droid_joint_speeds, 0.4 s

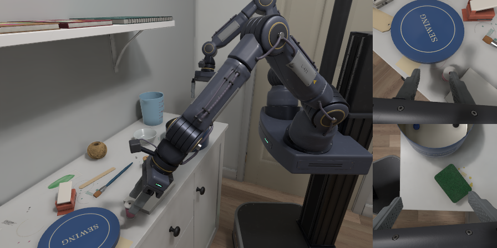R joints -14 19 -20 112 7 44 97, 426 -190 145, 10 31 -95, 95 -30 0, 110. L joints 4 45 -35 82 52 18 120, 623 461 81, 58 13 -80, 21 -98 -1, 49. Torso joints 499. Camera 467 941 527, 4 -91 -42, -100 -4 -1

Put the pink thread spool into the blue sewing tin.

[0.00, 0.00, 0.00, 0.00, 0.00, 0.00, 0.00, 0.00, -0.01, 0.05, 0.14, 0.03, 0.07, -0.14, -0.06, 0.56, 0.000]
